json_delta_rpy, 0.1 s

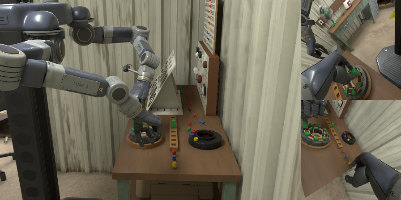R 416 -277 119, 0 0 -100, 82 58 0, 13, tips 15 27 124, 15 67 126, 6 43 74, -10 40 66, -21 39 60. L 345 -20 114, -1 -2 -100, 37 93 -2, 1, tips 15 -35 124, 16 -58 126, 7 -44 67, -10 -41 60, -21 -41 54. Base. Camera 489 -1177 583, -6 94 -33, 100 6 -1

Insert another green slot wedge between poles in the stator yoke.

{"right": {"grip": 0.13}, "left": {"position": {"x": 0.4, "y": 0.3, "z": -2.4}, "grip": 0.00}}
